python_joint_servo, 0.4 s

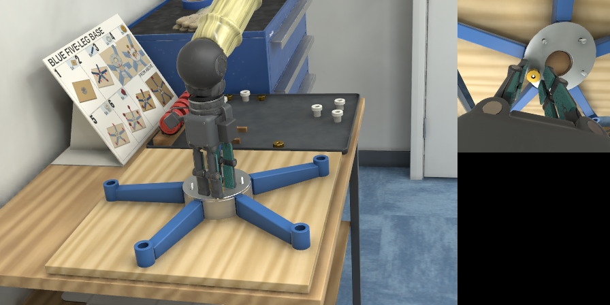R joints 113 22 51 101 -71 -59 -90, 729 -20 91, 0 0 -100, -40 -92 0, 31. Torso joints 620. Base. Camera 481 1058 657, 18 -89 -42, -98 -15 -10
arm.servo_j([1.978, 0.380, 0.897, 1.763, -1.243, -1.027, -1.570])
arm.gripper.move(0.031)
torso.move(0.620)
base.move(0.000, 0.000, 0.000)

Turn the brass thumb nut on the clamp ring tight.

arm.servo_j([1.921, 0.416, 0.976, 1.762, -1.300, -1.093, -2.387])
